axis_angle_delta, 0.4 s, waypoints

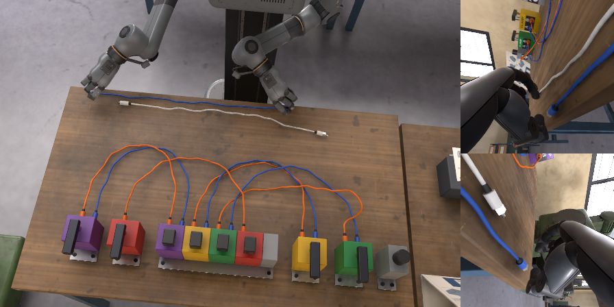R 313 -507 35, 5 -68 -73, 96 -17 23, 15, tips 17 24 108, 26 68 109, 6 44 75, -13 40 66. L 298 142 35, -4 69 -72, -93 -28 -22, 16, tips 17 -24 108, 26 -69 109, 6 -44 75, -13 -40 67. Base. Camera 1062 -5 1234, -43 -2 -90, -10 100 2

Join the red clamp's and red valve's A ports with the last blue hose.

right position: -0.2 0.2 -1.2; gripper: 1.1; thumb: 0.0 0.4 0.0; index: 0.0 -0.4 0.0; middle: 0.0 0.0 -0.1; ring: 0.0 0.1 -0.1
left position: 0.0 0.0 -1.4; rotation: -0.73 0.65 -0.21 0.2; gripper: 1.2; thumb: 0.0 -0.3 0.0; index: 0.0 0.4 0.0; middle: 0.0 0.0 0.0; ring: 0.0 0.0 0.0
base: 0.0 0.0 0.0
